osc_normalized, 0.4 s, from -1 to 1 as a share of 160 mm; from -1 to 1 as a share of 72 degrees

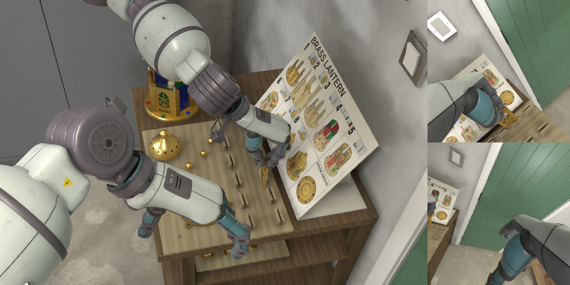R 492 -488 429, 0 -1 -100, 90 -44 0, 119, tips 21 -14 152, 30 130 154, 6 130 155. L 763 -205 179, 7 0 -100, -96 27 -6, 0, tips 22 -48 153, 30 -65 155, 6 -66 154. Base. Camera 382 -878 1109, 22 62 -75, 95 -32 2

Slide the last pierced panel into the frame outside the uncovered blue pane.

[0.000, 0.000, 0.000, 0.000, 0.000, 0.000, -1.00, 0.000, 0.000, 0.000, 0.000, 0.000, 0.000, 0.000, 0.000, 0.000, -0.152, 0.542, 0.105, 0.013, -0.008, -0.168, 1.00, 0.000, 0.000, 0.000, 0.000, 0.000, 0.000, 0.000, 0.000, 0.000, 0.000, 0.000, 0.000]
